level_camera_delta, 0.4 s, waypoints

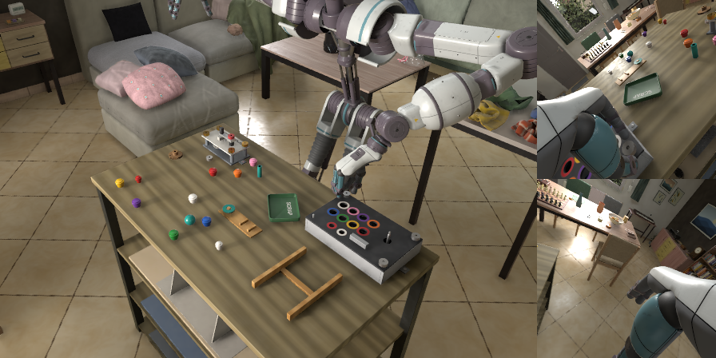R -309 550 1867, 1 100 0, -97 1 -25, 119, tips 21 -14 152, 30 130 154, 6 130 155. L 253 886 1130, 0 100 0, 91 0 42, 17, tips 21 -32 153, 23 -84 155, 9 -54 93. Base. Camera 1862, 0 60 80, 100 0 0

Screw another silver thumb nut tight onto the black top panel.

R500500500i500500500 L500501500499500501492t501495501i501507500m500500499 B500500500
